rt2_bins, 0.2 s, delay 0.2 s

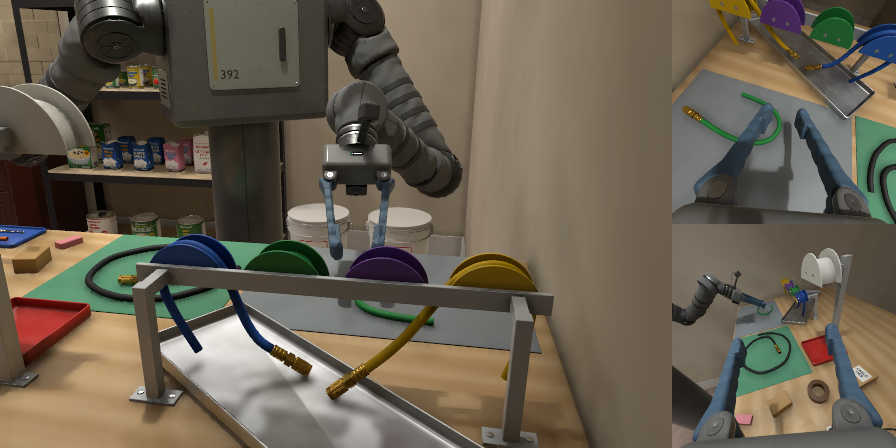R 259 -440 1060, 73 64 -22, 66 -75 1, 124. L 548 -11 929, 71 -36 -61, -45 -89 0, 36. Camera 1157 -329 1191, -86 40 -32, 43 90 0

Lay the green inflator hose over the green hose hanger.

0 128 128 128 128 128 128 0 128 128 128 128 128 128 181
